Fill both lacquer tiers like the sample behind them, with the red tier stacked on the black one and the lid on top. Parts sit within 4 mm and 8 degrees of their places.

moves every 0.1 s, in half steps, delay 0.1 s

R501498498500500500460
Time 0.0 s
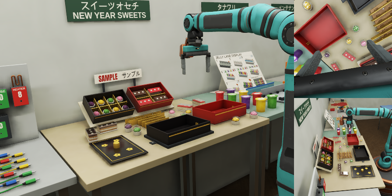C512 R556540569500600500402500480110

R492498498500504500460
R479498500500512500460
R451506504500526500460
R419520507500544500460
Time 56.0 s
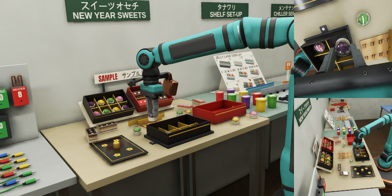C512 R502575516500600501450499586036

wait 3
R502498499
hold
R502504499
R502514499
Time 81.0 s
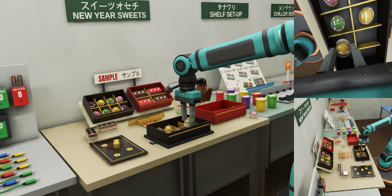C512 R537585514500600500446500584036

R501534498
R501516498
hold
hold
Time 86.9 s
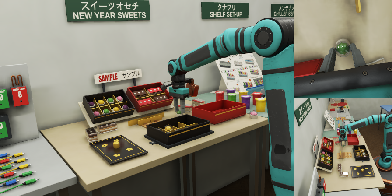C512 R536591583500600500446500584036

R489402424
R485408391
R480432365
R479460348
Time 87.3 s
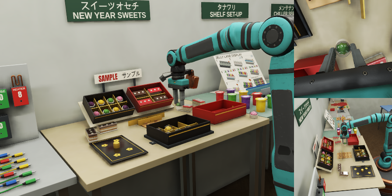C512 R535578574500600500446500584036

R476482343
R477494341
R477504347
R480512358
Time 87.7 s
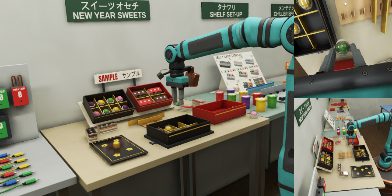C512 R531573551500600500446500584036

R485522389
R491526420
R495522455
hold
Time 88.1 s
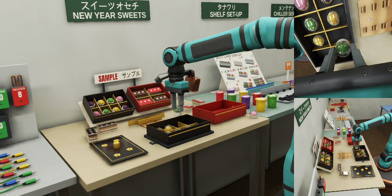C512 R528576531500600500446500584036

hold
hold
hold
R501512498
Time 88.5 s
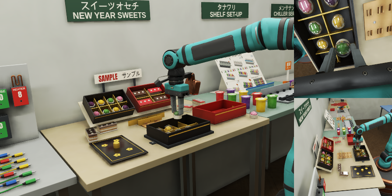C512 R528577529500600500446500584036

R501526498
R501552498
R501568498
R502568499
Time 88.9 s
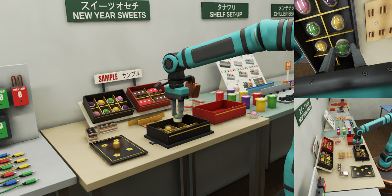C512 R527584529500600500446500584036

R502556499
R502532499
hold
R501504498
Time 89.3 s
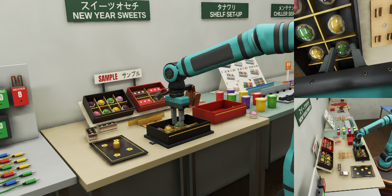C512 R527591529500600500446500584036

hold
hold
hold
R502498499502500501505
hold
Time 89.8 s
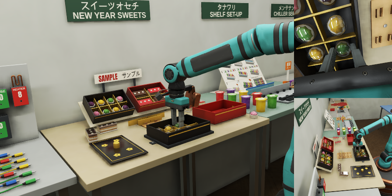C512 R527592529500600500446500584036

hold
hold
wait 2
R501482498
R501462498
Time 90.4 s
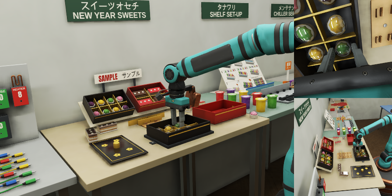C512 R527592529500600500446500584041

R502432499
R504410501
R512404514
R526414533
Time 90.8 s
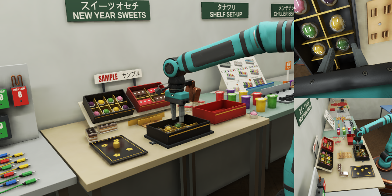C512 R528584529500600501446499584041

R546442564
R567468591
R583486615
R591494628
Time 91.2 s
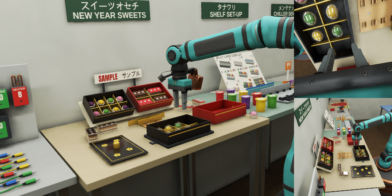C512 R533573537500600500446499584041

R596496633
R597498636
R598500638
R598498638
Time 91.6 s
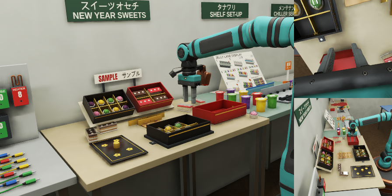C512 R547572557499600500446500584041

R600500639
R601502637
R599510636
R599524636
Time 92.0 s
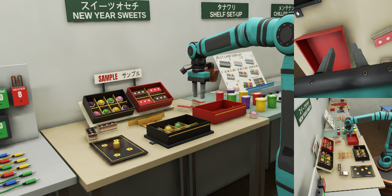C512 R562572579499600500446500584041

R594550633
R587570622
R569570596
R549558567
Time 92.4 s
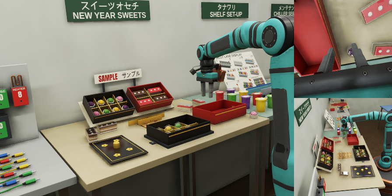C512 R577578600499600500446500584041

R528536538
hold
hold
hold
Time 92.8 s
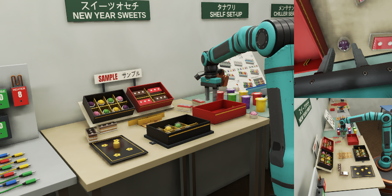C512 R583586608500600500446500584041

hold
hold
hold
R502510501500500500514
R504522501
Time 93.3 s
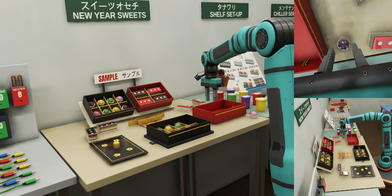C512 R583586609500600501446499584052

R506534502
R504536499
R502526499
hold
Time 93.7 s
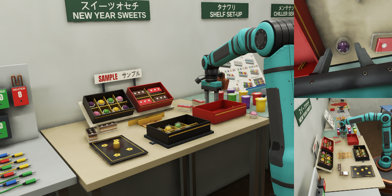C512 R584591609500600500446500584055

hold
hold
hold
R501498498500500500479
hold
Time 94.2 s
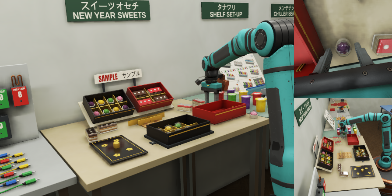C512 R584593609500600500446500584055

hold
R501498498500500500496
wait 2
R501482498
R499464496
R496432486
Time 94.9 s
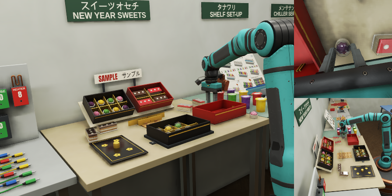C512 R584593609500600500446500584037

R488408471
R477392439
R463394407
R451414377
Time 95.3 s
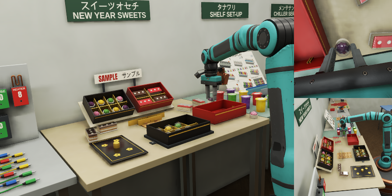C512 R583581606500600500446500584037

R443442357
R439470348
R438486344
R438494344
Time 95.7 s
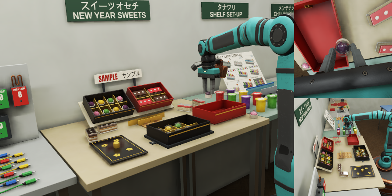C512 R573570583500600501446499584037

R439498342
R439500342
R439500342
R439500342
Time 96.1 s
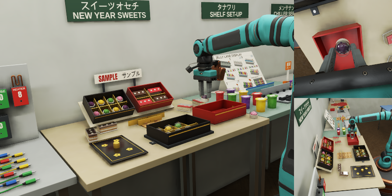C512 R565569561500600501446499584037

R438504344
R440520351
R445536362
R458544389
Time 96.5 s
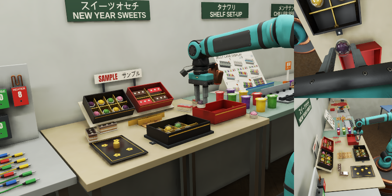C512 R555570537500600501446499584037

R470542420
R483530453
hold
hold
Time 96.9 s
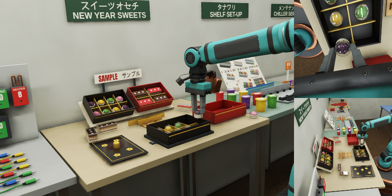C512 R549577523500600501446500584037

hold
hold
hold
R501510498
R501526498
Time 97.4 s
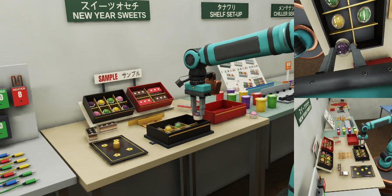C512 R549578522500600500446500584037

R502550499
R502568499
R502568499
R501556498
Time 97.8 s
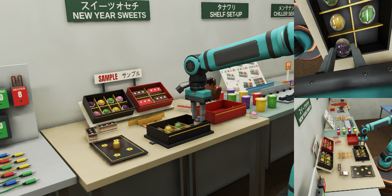C512 R549585522500600500446500584037

R501534498
hold
hold
hold
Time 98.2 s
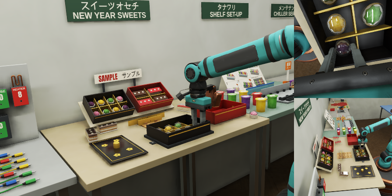C512 R549591522500600500446500584037

hold
R501498498500500500510
R501498498500500500505
hold
hold
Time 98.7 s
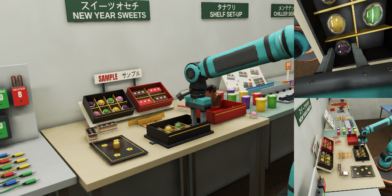C512 R549591522500600500446500584042

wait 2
R501482498
R501466498
R501440498
R504426501
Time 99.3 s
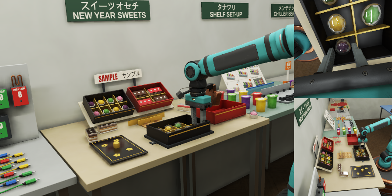C512 R549589522500600500446500584042

R517434507500504500500
R537452517500508500500
R570476531500514500500
R601488547500520500500
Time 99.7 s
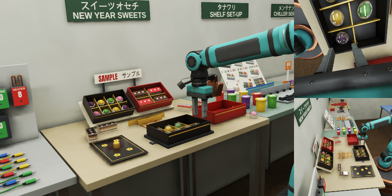C512 R553579524500600500448500586042

R626496561500526500500
R641498567500528500500
R648500571501530498500
R652498573501530498500
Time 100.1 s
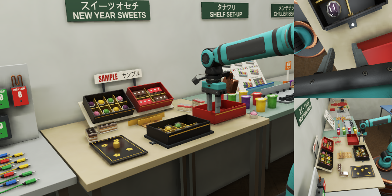C512 R573579534499600500461500592042

R653498573501530498500
R653498573501530498500
R653500573501530498500
R652504573501530496500
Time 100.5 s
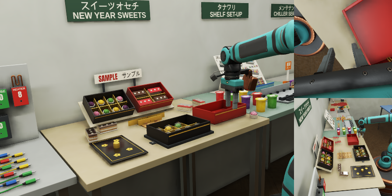C512 R597579546498600499476500597042

R646518571501530496500
R633532565501528496500
R608542551501522498500
R577540536501516498500
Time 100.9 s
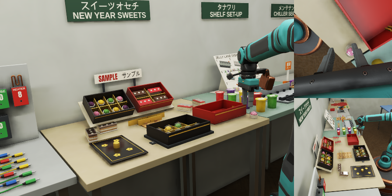C512 R616581555499600500490500599042

R546530520
hold
hold
hold
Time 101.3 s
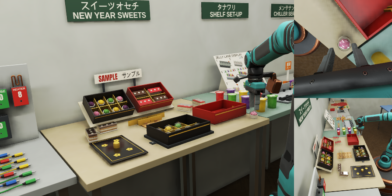C512 R623586559499600500495500600042

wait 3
R499498498
hold
hold
R498504499500512500514
R498510499500524500500
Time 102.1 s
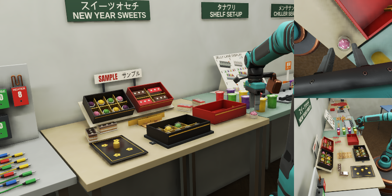C512 R623586559500600500495500600042

R499522502500538500500
R499532502500546500500
R499532502500538500500
R500526500
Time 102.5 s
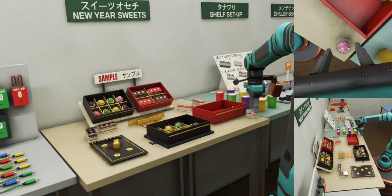C512 R623590559500600500515500599056

hold
R499506498
hold
hold
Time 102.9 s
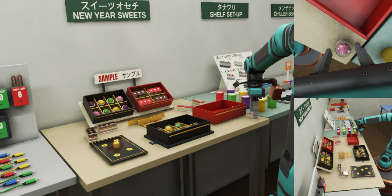C512 R623593560500600500521500598056

hold
R501498498500500500478
hold
hold
hold
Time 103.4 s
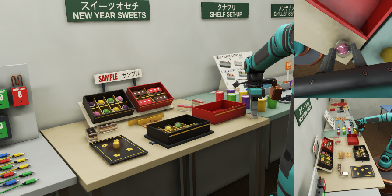C512 R623593560500600500521500598036

hold
R501498498502500501497
hold
hold
hold
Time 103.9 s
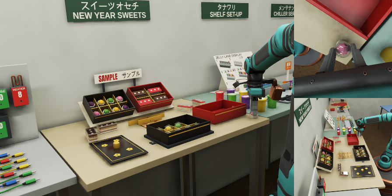C512 R623593560499600500521500598036

R499482498
R495462496500498500500
R477430493501494498500
R452406486500486500500
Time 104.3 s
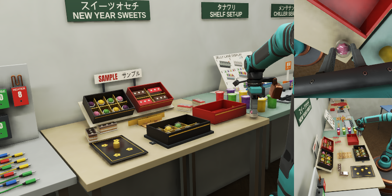C512 R623590559499600500521500598036

R415396477500478500500
R381402464500468500500
R356428457500462500500
R343456453500458500500
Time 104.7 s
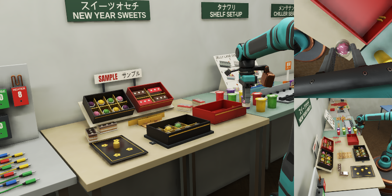C512 R607574555500600500506500600036

R337480453499456502500
R333494450499456502500
R333498450499454502500
R333500450499454502500
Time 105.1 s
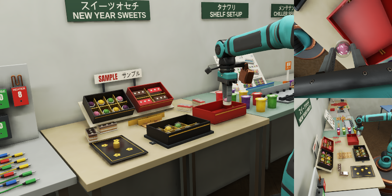C512 R581571548501600501483500599036

R333500450499454502500
R333502452499456502500
R339510452499458502500
R352522456499460502500
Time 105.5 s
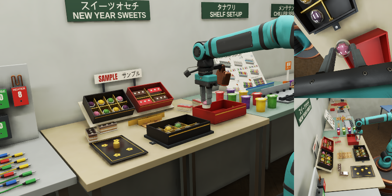C512 R559571542501600501462500593036

R381532464499468502500
R414536474499476502500
R450526485
R478516491
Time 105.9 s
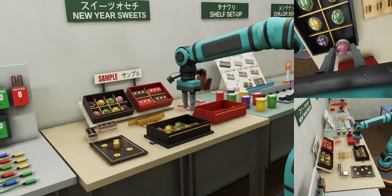C512 R540576537501600501447500585036

hold
R499500498
R501498498499500502500
hold
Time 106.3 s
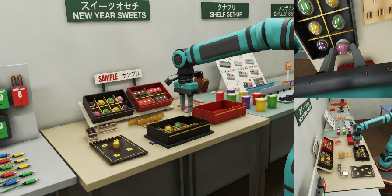C512 R539578536500600500446500584036

R501498498
R501504498
R501516498
R500538500
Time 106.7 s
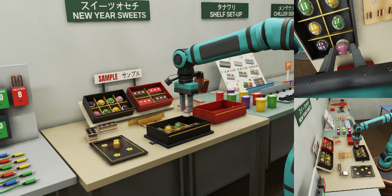C512 R539578536500600500446500584036

R502560499
R502570499
R502564499
R501546498
